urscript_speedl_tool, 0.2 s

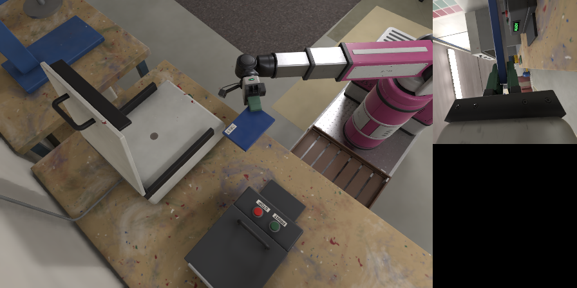R 94 779 493, 13 0 -99, 0 100 0, 12. Camera 904, -4 90 43, 100 5 0

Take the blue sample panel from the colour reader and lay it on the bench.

speedl(in_tool([-0.130, 0.150, -0.031, 0.00, 0.00, 0.00]), a=5)
rq_move(255)
